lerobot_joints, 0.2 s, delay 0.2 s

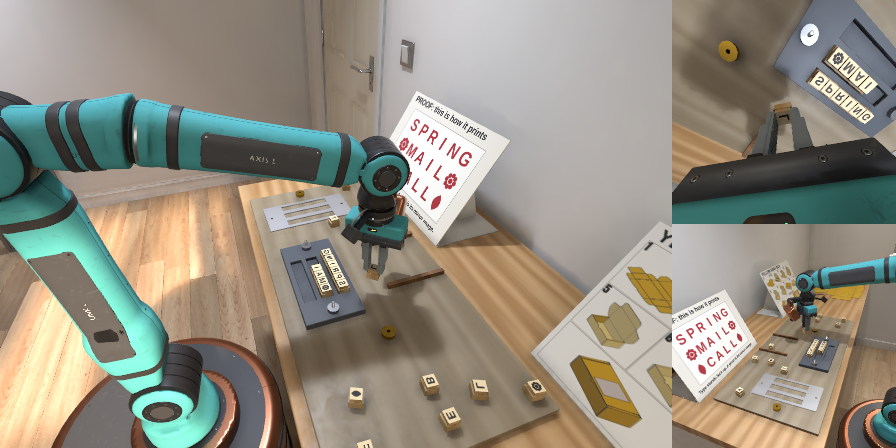R joints -5 -10 115 0 75 -56, 539 44 913, 0 0 -100, -88 47 0, 19. Camera 424 -503 1419, 6 81 -58, 100 -9 -2
{"j1.pos": -5.4, "j2.pos": -10.4, "j3.pos": 115.1, "j4.pos": -0.2, "j5.pos": 75.3, "j6.pos": -56.2, "grip.pos": 17}

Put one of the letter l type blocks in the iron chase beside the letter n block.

{"j1.pos": -17.1, "j2.pos": -19.1, "j3.pos": 122.7, "j4.pos": -0.1, "j5.pos": 76.6, "j6.pos": -79.8, "grip.pos": 12}
